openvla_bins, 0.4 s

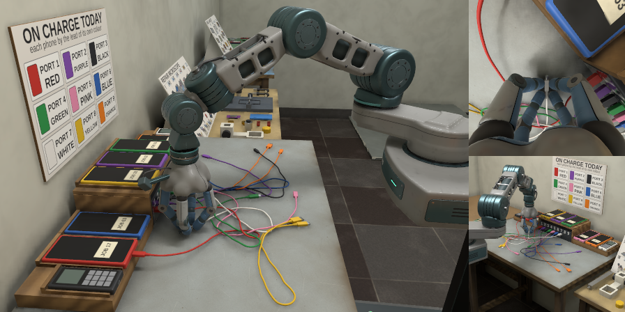R -104 151 877, 0 91 42, 9 -42 90, 19, tips 0 -19 157, 19 0 157, 0 19 157, -19 0 157. Base. Camera 530, 0 -91 -42

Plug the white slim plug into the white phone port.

128 129 129 128 128 128 30 128 128 128 128 128 128 128 128 128 128 128 128 128 128 128
